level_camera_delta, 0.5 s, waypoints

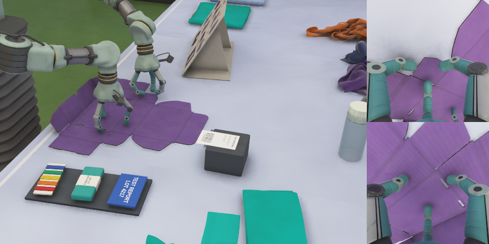R -220 839 1405, -1 100 0, -100 -1 -3, 86, tips 0 -51 146, 44 25 146, -44 26 146. L -97 843 1616, 13 97 -23, 77 -24 -60, 46, tips 0 31 133, 27 -16 132, -26 -15 133. Base. Camera 1656, 1 51 86, 100 -3 0

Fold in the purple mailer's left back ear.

R497520499500500499497t500501501i497502502m503499502 L498507489499500501501t500500500i499500500m500500500 B500500500
